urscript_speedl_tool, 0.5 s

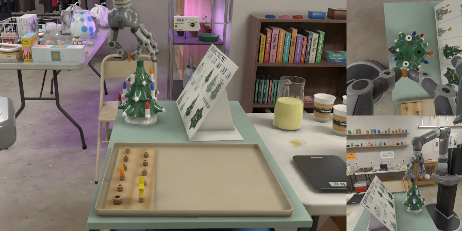R -154 284 1362, 7 96 25, 100 -5 -8, 8, tips 0 -16 175, 30 96 176, 0 15 177, -30 95 176. Base. Camera 555, 1 36 93, 100 -2 0

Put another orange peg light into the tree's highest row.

speedl(in_tool([0.129, 0.024, 0.082, 0.08, 0.02, -0.24]), a=5)
rq_move(255)
set_thumb([0.000, 0.000, 0.000])
set_index([0.000, 0.000, 0.000])
set_middle([0.000, 0.000, 0.000])
set_ring([0.000, 0.000, 0.000])
set_base([0.000, 0.000, 0.000])
